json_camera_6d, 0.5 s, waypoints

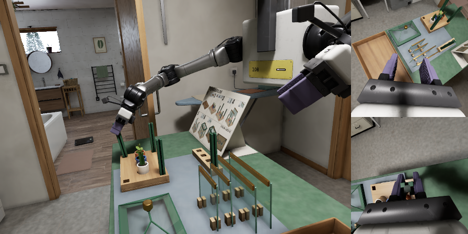R -259 59 943, -48 87 -2, -22 -10 97, 20. L 204 -34 388, -65 60 47, 38 -27 88, 53. Camera 450, -9 -96 -26
{"right": {"position": [-0.259, 0.059, 0.943], "rotation": [-0.847, -0.474, -0.240, -0.218, -0.101, 0.971], "gripper": 0.020}, "left": {"position": [0.204, -0.034, 0.388], "rotation": [-0.655, -0.754, 0.052, 0.382, -0.271, 0.883], "gripper": 0.053}}

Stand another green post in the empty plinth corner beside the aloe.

{"right": {"position": [-0.258, 0.063, 0.943], "rotation": [-0.815, -0.512, -0.270, -0.230, -0.140, 0.963], "gripper": 0.000}, "left": {"position": [0.204, -0.034, 0.389], "rotation": [-0.655, -0.754, 0.052, 0.381, -0.271, 0.884], "gripper": 0.053}}
